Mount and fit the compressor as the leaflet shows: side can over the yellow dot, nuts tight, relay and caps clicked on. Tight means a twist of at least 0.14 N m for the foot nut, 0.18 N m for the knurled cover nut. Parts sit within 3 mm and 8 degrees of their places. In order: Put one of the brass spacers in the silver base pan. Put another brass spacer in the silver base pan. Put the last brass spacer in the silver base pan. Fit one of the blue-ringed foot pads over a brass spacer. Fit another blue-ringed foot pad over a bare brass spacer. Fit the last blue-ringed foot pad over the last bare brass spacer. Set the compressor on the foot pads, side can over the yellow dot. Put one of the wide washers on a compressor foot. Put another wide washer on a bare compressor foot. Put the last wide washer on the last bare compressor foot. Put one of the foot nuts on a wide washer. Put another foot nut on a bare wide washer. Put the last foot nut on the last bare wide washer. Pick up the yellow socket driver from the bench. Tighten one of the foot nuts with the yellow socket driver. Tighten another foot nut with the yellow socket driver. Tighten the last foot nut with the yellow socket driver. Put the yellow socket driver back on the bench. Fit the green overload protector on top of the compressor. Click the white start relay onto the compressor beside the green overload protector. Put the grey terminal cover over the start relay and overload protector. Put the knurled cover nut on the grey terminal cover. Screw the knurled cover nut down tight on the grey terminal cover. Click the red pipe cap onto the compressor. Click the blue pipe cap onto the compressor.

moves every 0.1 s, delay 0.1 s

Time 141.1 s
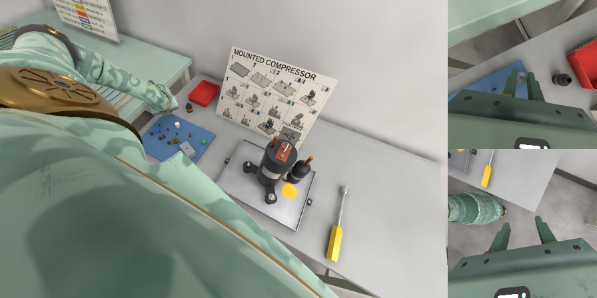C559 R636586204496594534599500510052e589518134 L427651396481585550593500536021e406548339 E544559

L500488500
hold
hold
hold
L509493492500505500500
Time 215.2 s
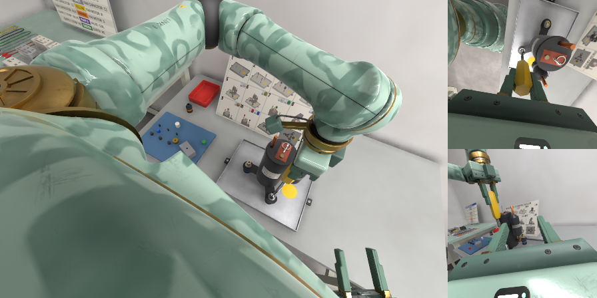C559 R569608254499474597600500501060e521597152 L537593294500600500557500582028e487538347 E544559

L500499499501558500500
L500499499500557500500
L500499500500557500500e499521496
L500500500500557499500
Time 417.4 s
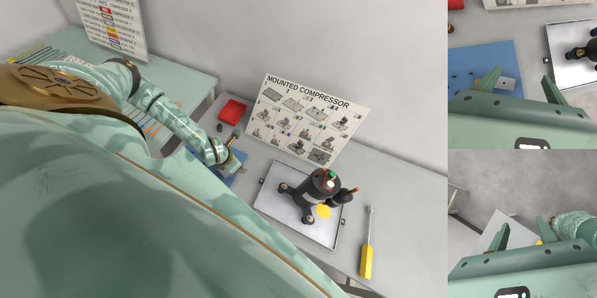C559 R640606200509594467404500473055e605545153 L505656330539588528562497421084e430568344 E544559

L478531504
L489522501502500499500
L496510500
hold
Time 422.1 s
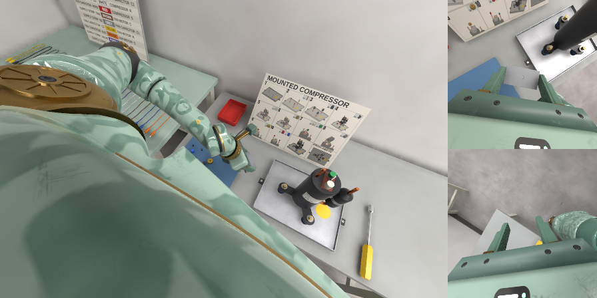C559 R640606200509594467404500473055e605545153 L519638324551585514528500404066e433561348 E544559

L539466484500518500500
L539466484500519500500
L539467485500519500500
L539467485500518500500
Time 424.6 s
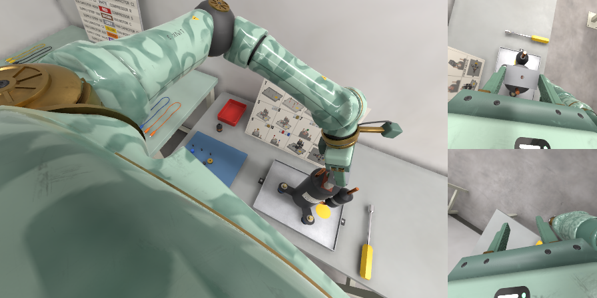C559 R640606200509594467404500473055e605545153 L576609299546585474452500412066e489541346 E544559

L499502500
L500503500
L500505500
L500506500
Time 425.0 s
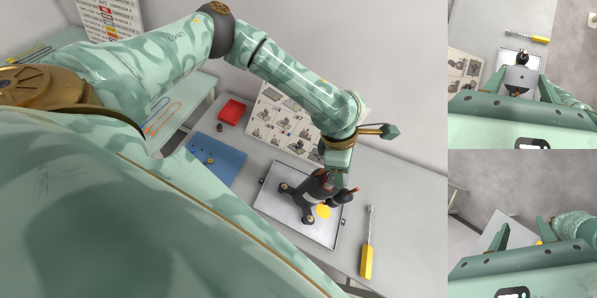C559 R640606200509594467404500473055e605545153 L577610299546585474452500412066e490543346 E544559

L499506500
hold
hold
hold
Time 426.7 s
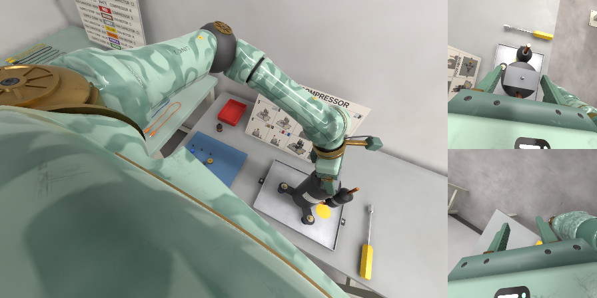C559 R640606200509594467404500473055e605545153 L577621299546585474452499412080e490550344 E544559

L499492500
L499481500
L498471502
L496468503
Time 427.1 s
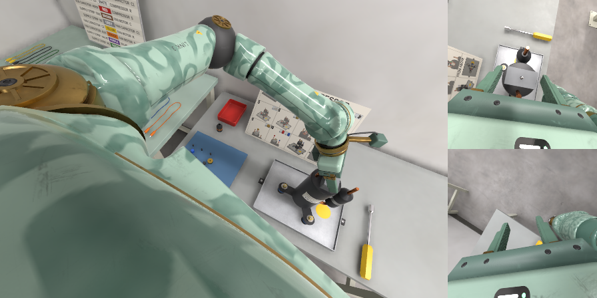C559 R640606200509594467404500473055e605545153 L577618299547585474452500412080e490547345 E544559

L485472510500498501500e485476511
L470481519500494501500
L459495524499490501460
L454512524499487501460
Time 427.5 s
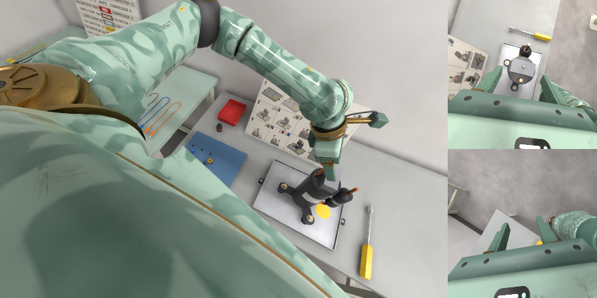C559 R640606200509594467404500473055e605545153 L568606305548585477457500410080e483539349 E544559

L453523522499485501460
L455528521499485501488
L456529521499485500500
L456530522499485500500
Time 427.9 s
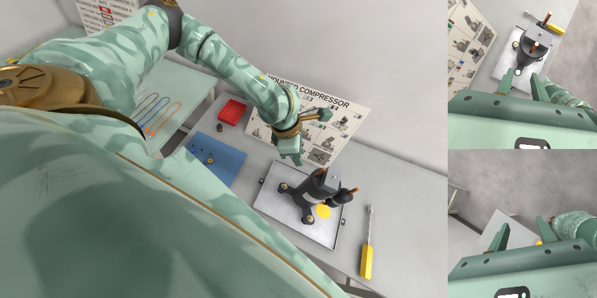C559 R640606200509594467404500473055e605545153 L549615314551585486477498403035e463543354 E544559

L457530524499484500500
L459530525499484500500
L459530526499483500500
L458530525500483500500
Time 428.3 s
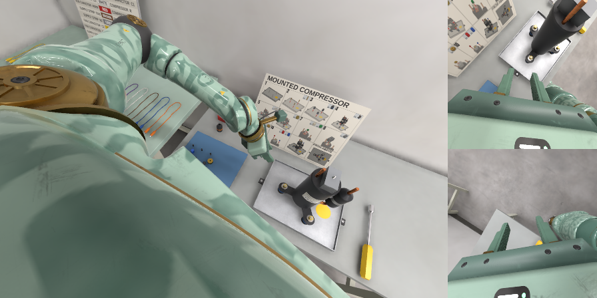C559 R640606200509594467404500473055e605545153 L531628325553585497500496400035e444551353 E544559

L457530524500482500500
L455529523501482500500
L454528521501482500500
L453528518501481501500
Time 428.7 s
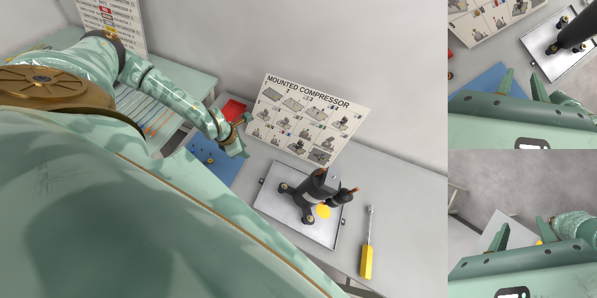C559 R640606200509594467404500473055e605545153 L513641335552585511525497403035e427555348 E544559

L452528516501480501500
L452528515501480501500
L453531514502482501500
L457534513502483501500
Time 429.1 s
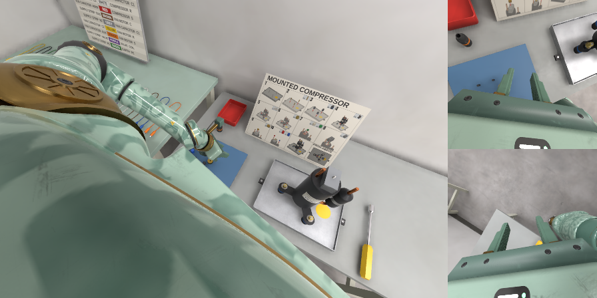C559 R640606200509594467404500473055e605545153 L493653342546585526551498414035e416557342 E544559

L465535511501486500500
L478533507500491500500
L489524504
L495511501
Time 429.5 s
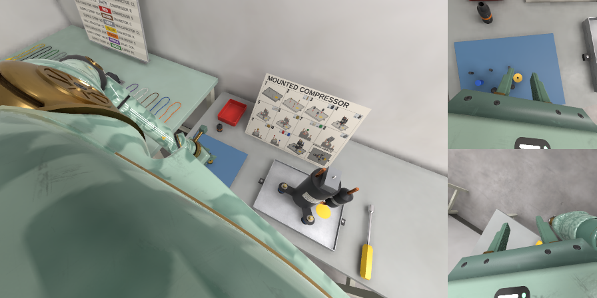C559 R640606200509594467404500473055e605545153 L480667345541585534565499424035e414563338 E544559

L499502500
L500500500
hold
L500506500501499500500
L500516500
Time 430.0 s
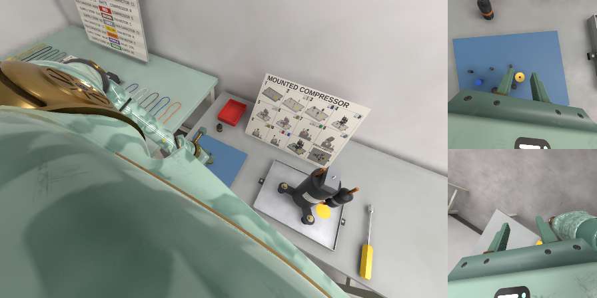C559 R640606200509594467404500473055e605545153 L479668346540585534565500424035e414564338 E544559

L500523500
L500524500
L500520499
L500514500
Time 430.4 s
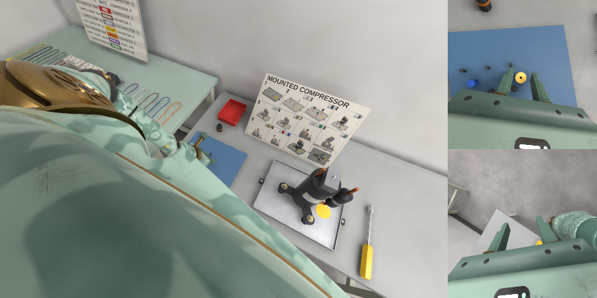C559 R640606200509594467404500473055e605545153 L479677346540585535566500425035e417571336 E544559

L499508500
hold
hold
L500500500500500501465
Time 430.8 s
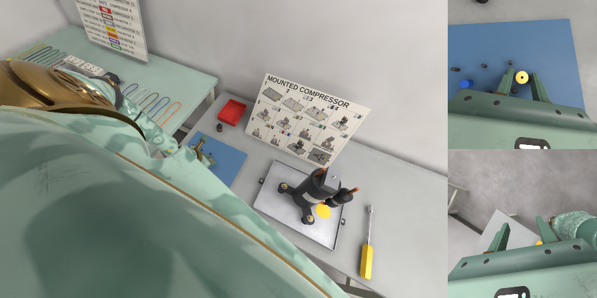C559 R640606200509594467404500473055e605545153 L479681346540585535566500425035e419574335 E544559

hold
hold
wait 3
L500498500
L500486500
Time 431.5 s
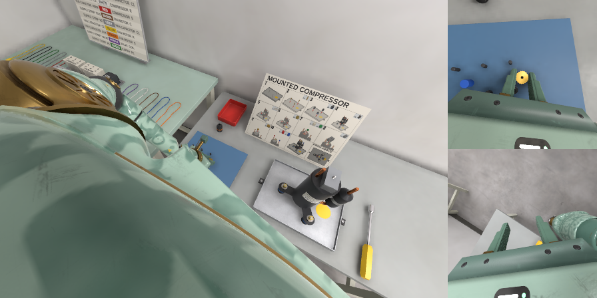C559 R640606200509594467404500473055e605545153 L479681346539585535566501425024e419573335 E544559

L499473500
L499468499
L500471500
L501482500
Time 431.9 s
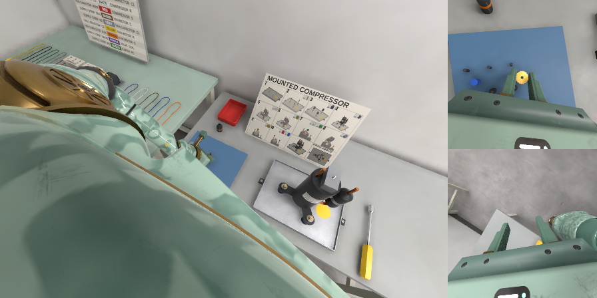C559 R640606200509594467404500473055e605545153 L479672346539585535566501425024e415567337 E544559

L501493500
hold
hold
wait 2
L510489495
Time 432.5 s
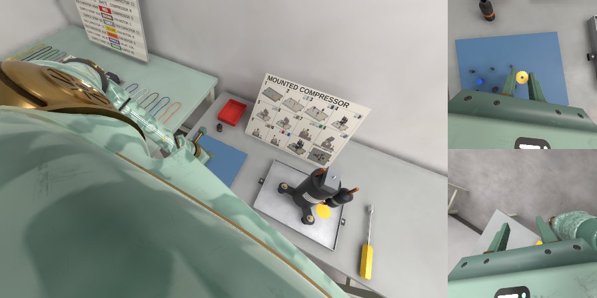C559 R640606200509594467404500473055e605545153 L479667346539585535566501425024e414564338 E544559

L522479489
L534473483
L541472480e519506508
L545472478
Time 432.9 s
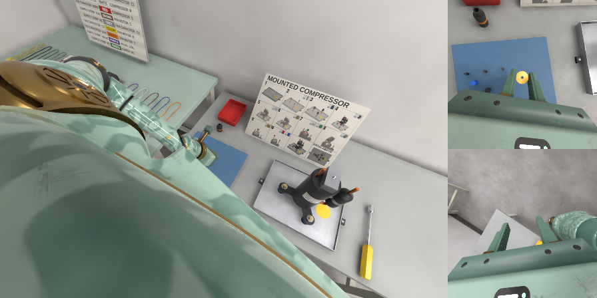C559 R640606200509594467404500473055e605545153 L487660342539585535566501425024e416564339 E544559

L546473478
L545473477
L544473476500501499500
L544472475500502499500
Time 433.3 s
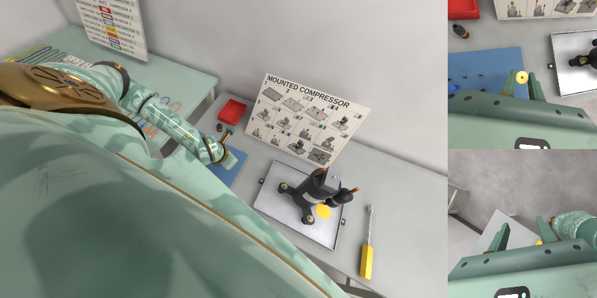C559 R640606200509594467404500473055e605545153 L504650334539585535566501425024e427569342 E544559

L542471474500503500500
L541471472500503500500
L540470471500504500500
L540469471500505500500e547507497
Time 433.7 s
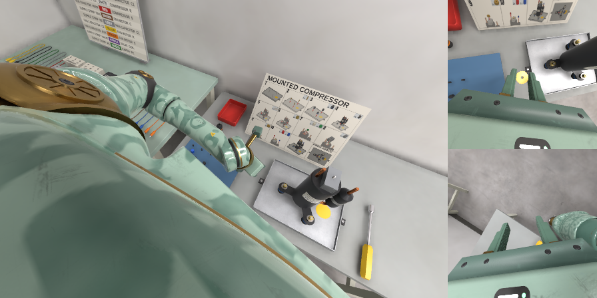C559 R640606200509594467404500473055e605545153 L524637321541585534563500422024e443576342 E544559

L539468471500505500500
L539468473500504500500
L540468475500504500500
L541467476500504499500
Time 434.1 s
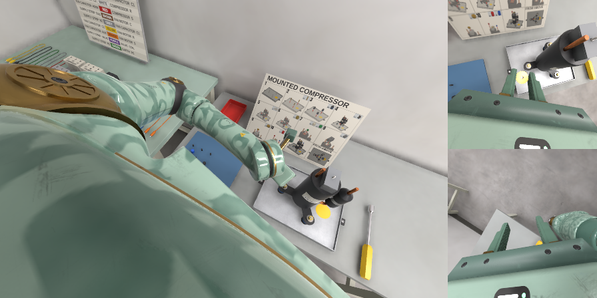C559 R640606200509594467404500473055e605545153 L541624310543585531558500418024e463579340 E544559

L541466478500504499500
L543468481500504499500
L543474484500503500500
L537490491
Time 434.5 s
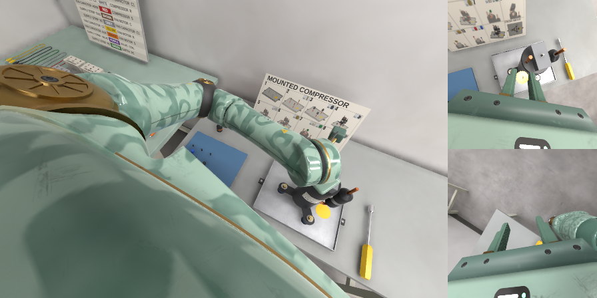C559 R640606200509594467404500473055e605545153 L559611301545585528553500415024e483576335 E544559

L528504499500501499500
L515507502
hold
hold
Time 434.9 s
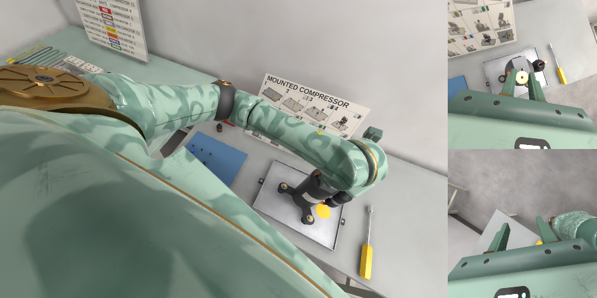C559 R640606200509594467404500473055e605545153 L571609299545585528552500414024e492574331 E544559

hold
hold
hold
hold
hold
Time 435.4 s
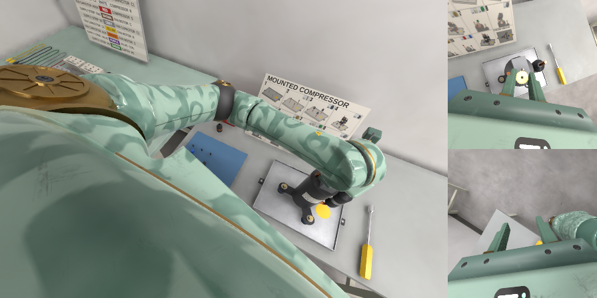C559 R640606200509594467404500473055e605545153 L571610299546584527552500414024e492574331 E544559

L499500500
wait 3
L505503502
L510507505
L512509505
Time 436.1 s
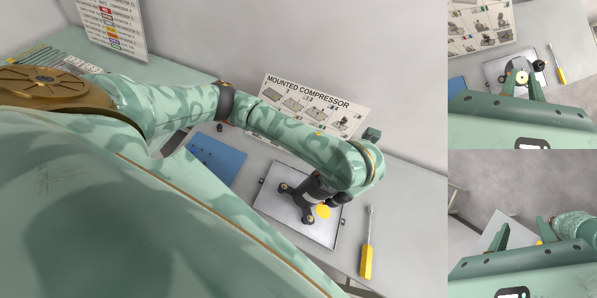C559 R640606200509594467404500473055e605545153 L572610299546584528552500414024e492574331 E544559

L510508504
L506506503
L502503501
L500502500
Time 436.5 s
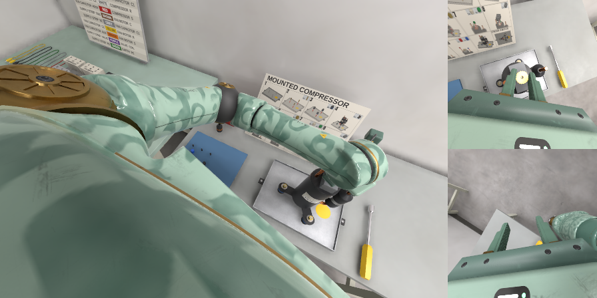C559 R640606200509594467404500473055e605545153 L576614301546585528552500414024e494574329 E544559

L499502500
L499503500
L499505500
L499506500
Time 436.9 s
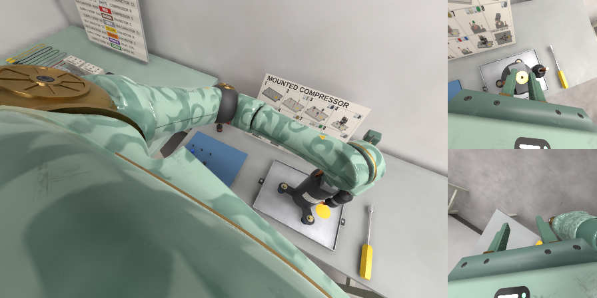C559 R640606200509594467404500473055e605545153 L576615301546584528552500414024e493575329 E544559

L500505500
L500503500
hold
hold
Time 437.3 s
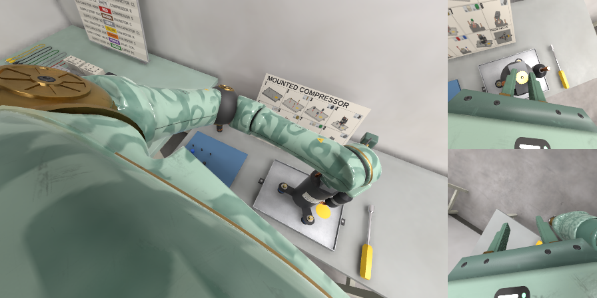C559 R640606200509594467404500473055e605545153 L576617301546584527552500414024e493575329 E544559

hold
L499501500
L499502500
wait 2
L500503500499500501510
L500503500499500501508
hold
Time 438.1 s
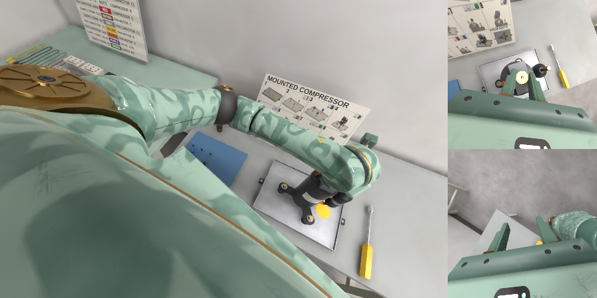C559 R640606200509594467404500473055e605545153 L576617301546585527551500414024e493576329 E544559

hold
hold
L499502500500500500500
hold
hold
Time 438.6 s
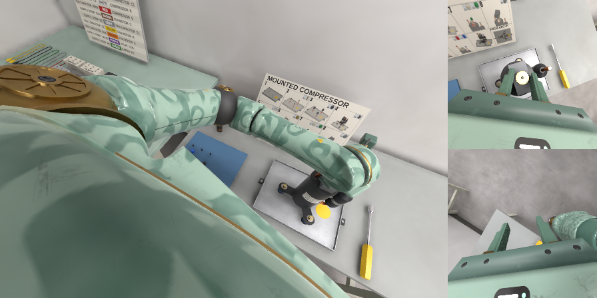C559 R640606200509594467404500473055e605545153 L576618301546585527551500414032e493576329 E544559

L499499500498500504500
L499498500494500510500
L500496499491500515500
L499495499490500517500
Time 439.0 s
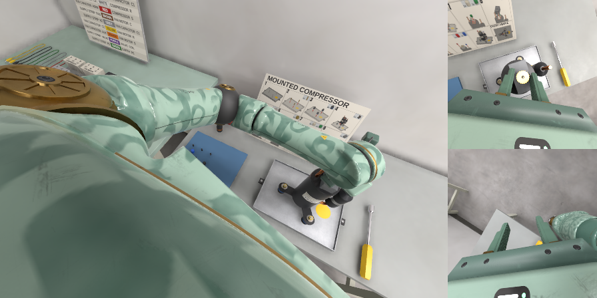C559 R640606200509594467404500473055e605545153 L576618301540588524552500414032e494574329 E544559

L498494499490500517500
L498494499490500517500
L498494499490500517500
L498494499490500516500
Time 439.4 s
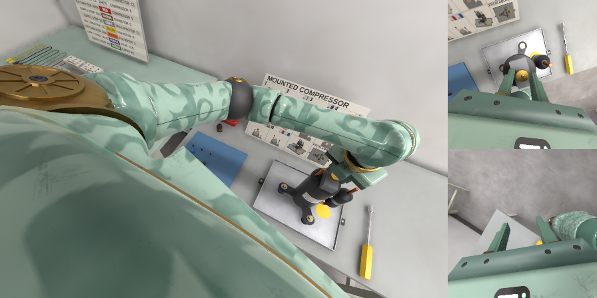C559 R640606200509594467404500473055e605545153 L575616301517598510551500414032e502568327 E544559

L499495499492488512500
L499497499496466506500
L499499500499450501500
L499499500500444500500
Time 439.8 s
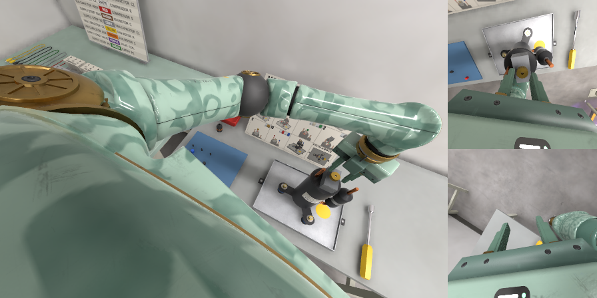C559 R640606200509594467404500473055e605545153 L575614300499600500569500427032e507563325 E544559

L499500500500443500500e500496502
L500500500500443500500
L500500500500443500500
L500499500500443500500
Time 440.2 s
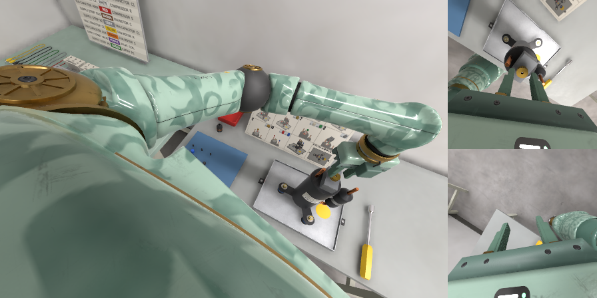C559 R640606200509594467404500473055e605545153 L575614300500600500600500500032e507560326 E544559

L499500500500443500500
L499500500500443500500
L499500500500443500500
L500499500500444500500
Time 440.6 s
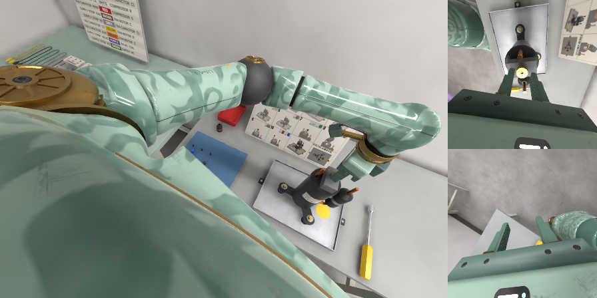C559 R640606200509594467404500473055e605545153 L575614300500600500567500574032e508557327 E544559

L499499500500444500500
L499499500500443500500
L499500500500443500500
L500499500500444500500
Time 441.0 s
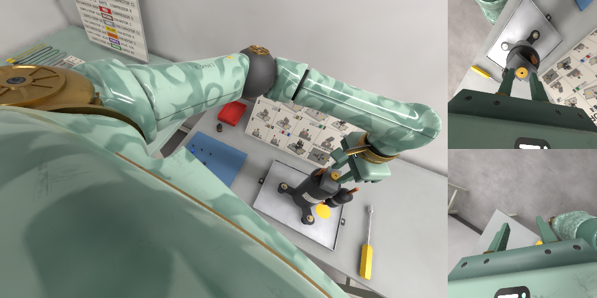C559 R640606200509594467404500473055e605545153 L575614300500600500491500600032e509552328 E544559

L500499500500444500500
L500499500500443500500
L499500500500443500500e501493501
L499500500500443499500
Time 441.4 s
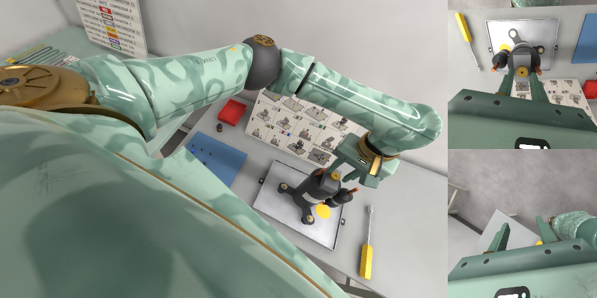C559 R640606200509594467404500473055e605545153 L575614300499600500421499561032e510548329 E544559

L499500500500443500500
L500499500500443500500
L500499500500456500500
L499499500500478500500
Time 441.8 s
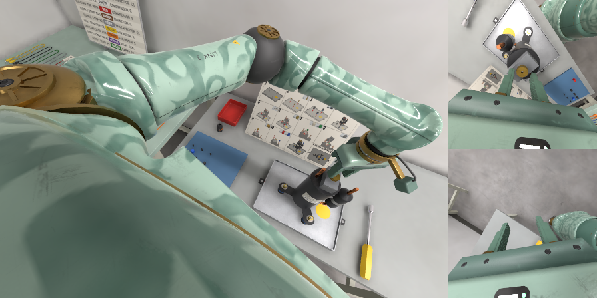C559 R640606200509594467404500473055e605545153 L575614300499600500402499483032e510544329 E544559

hold
hold
hold
L500505499500500499500
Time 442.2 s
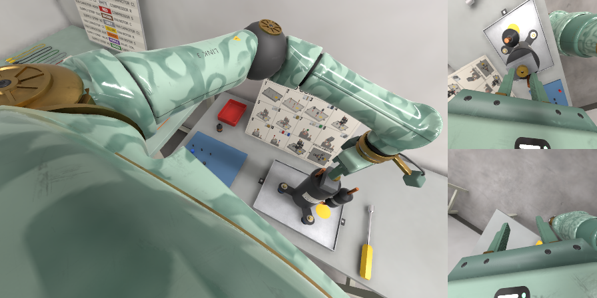C559 R640606200509594467404500473055e605545153 L575614300499600500407499464032e511543329 E544559

L500510499
L499512499
L500511499
hold
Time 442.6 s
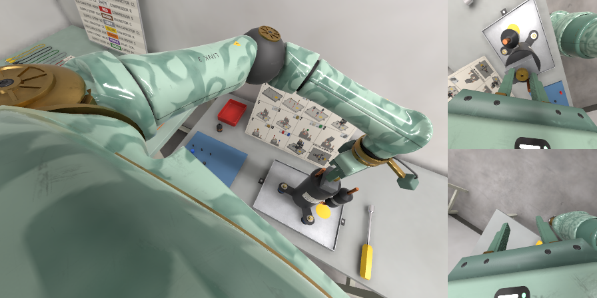C559 R640606200509594467404500473055e605545153 L575618300500600500407500464032e510545329 E544559

L499502500
L499500500
L499500500501500500494
hold
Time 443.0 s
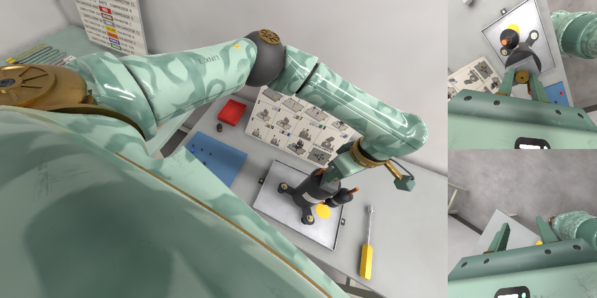C559 R640606200509594467404500473055e605545153 L575619300500600500407500464032e510546328 E544559

L500499499500501500494
hold
hold
hold
L499499499500500500494
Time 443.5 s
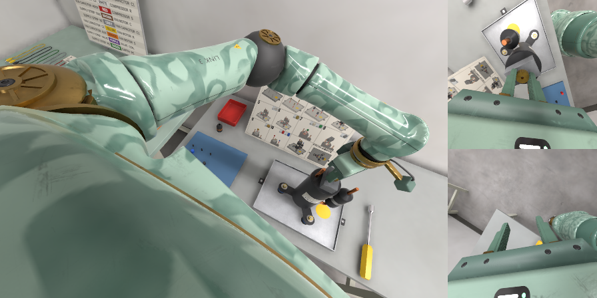C559 R640606200509594467404500473055e605545153 L575619300500600500407500464024e511546328 E544559

hold
L500499500500512500500
L500499499500533500500
L500499499500548500500
L500499499500554500500
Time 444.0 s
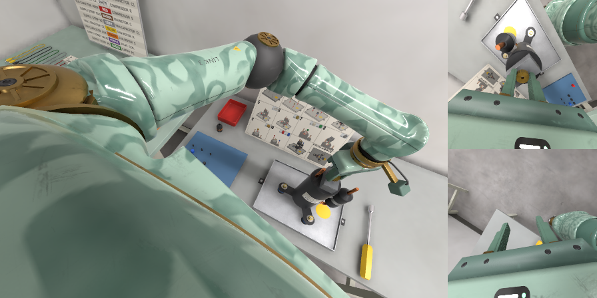C559 R640606200509594467404500473055e605545153 L575619300500600500400500494024e510547328 E544559

L499499499500555500500
L499499499500555500500
L499499499500554500500
L499499499500555500500
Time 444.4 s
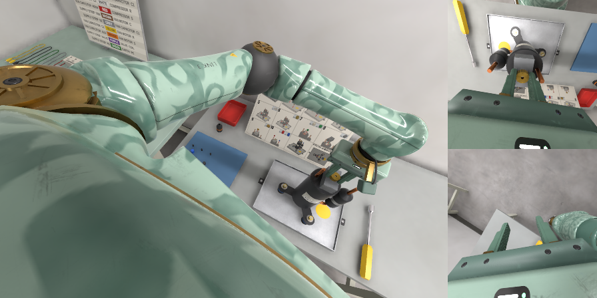C559 R640606200509594467404500473055e605545153 L575619300501600500426500567024e509551328 E544559

L499499500500555501500
L499499500501555501500
L499499500501555500500
L499499500501555500500
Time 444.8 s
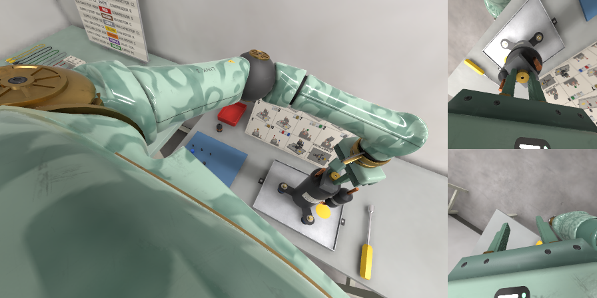C559 R640606200509594467404500473055e605545153 L575619300500600500496500600024e508554328 E544559

L499499500501555500500
L499499500501554500500
L499499500501555500500
L499499500501555500500
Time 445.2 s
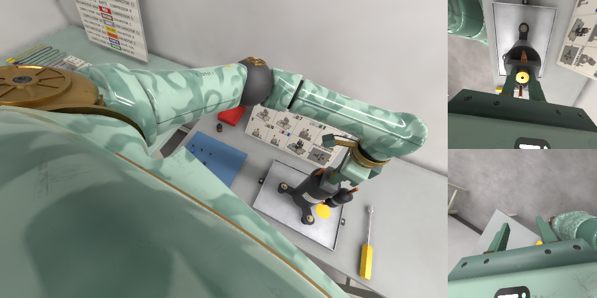C559 R640606200509594467404500473055e605545153 L575619300500600500569500573024e508557327 E544559

L500499500501555500500
L500499500501555500500
L500499500501555500500
L500499500501555500500
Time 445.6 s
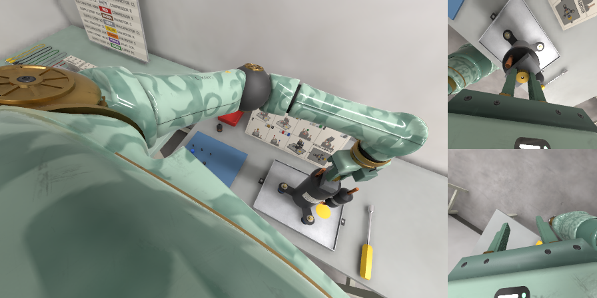C559 R640606200509594467404500473055e605545153 L575619300500600500600500501024e507560326 E544559

L500499501501555500500
L500498501500555500500
L500498500501555500500
L500498500501555500500
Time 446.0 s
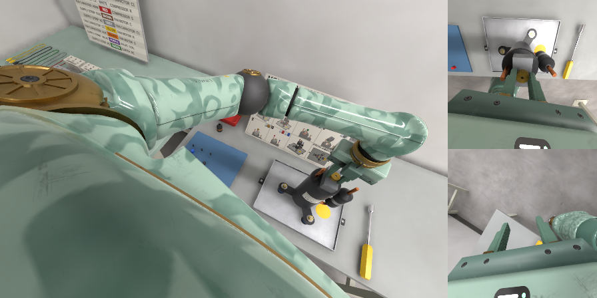C559 R640606200509594467404500473055e605545153 L575619300500600500570500429024e507563325 E544559

L501498500500555500500
L501498500500555500500
L501498500501554500500
L501498500501555500500
